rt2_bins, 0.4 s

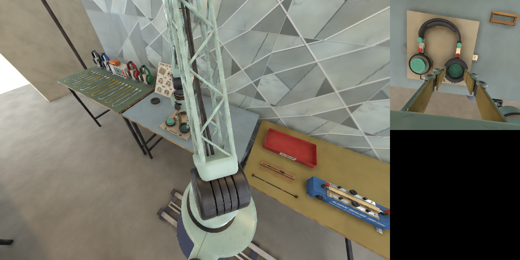R 442 -399 92, 0 0 -100, -100 0 0, 62. Base. Camera 20 143 791, 34 -57 -75, -86 -52 0

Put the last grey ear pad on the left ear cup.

0 191 105 136 128 127 128 103 128 128 128
